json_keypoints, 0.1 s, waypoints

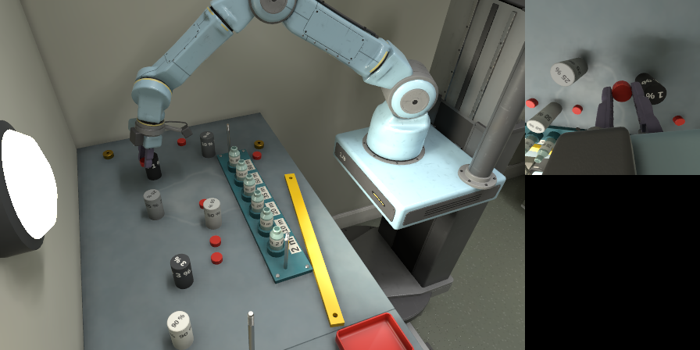R 705 -130 106, 26 7 -96, 29 -96 1, 24. Camera 710 698 736, -27 -71 -65, -94 35 0
{"arm": {"points": [674.2, -139.0, 222.0, 698.8, -109.1, 106.3, 711.8, -151.5, 106.6]}}

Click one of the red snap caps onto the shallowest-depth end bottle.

{"arm": {"points": [586.1, -15.7, 229.8, 613.9, 7.1, 114.0, 620.3, -27.0, 114.0]}}
